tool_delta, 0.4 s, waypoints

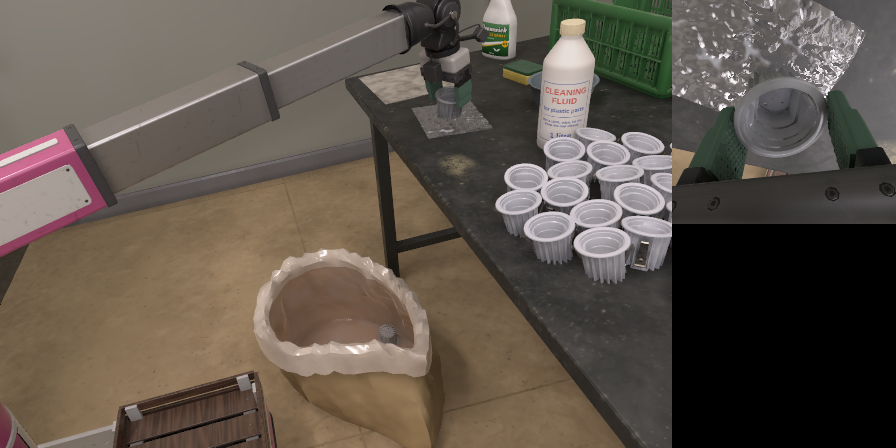R 188 430 1090, 14 98 11, 64 0 -77, 66. Camera 1263, -8 55 83, 99 14 0

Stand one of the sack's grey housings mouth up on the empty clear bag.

R499499508500500501494
